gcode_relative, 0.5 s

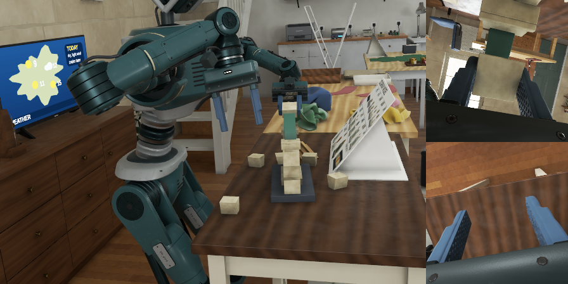R 303 -364 289, 19 -19 -96, -98 -1 -19, 66. L 347 130 209, 8 -89 -45, 100 9 -1, 43. Base. Camera 522 -1350 522, -27 93 -26, 96 26 -7

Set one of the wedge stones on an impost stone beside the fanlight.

T2 G91 G1 X-1.6 Y-6.5 Z-2.7 A-1.3 B0.0 C1.7 S34.5
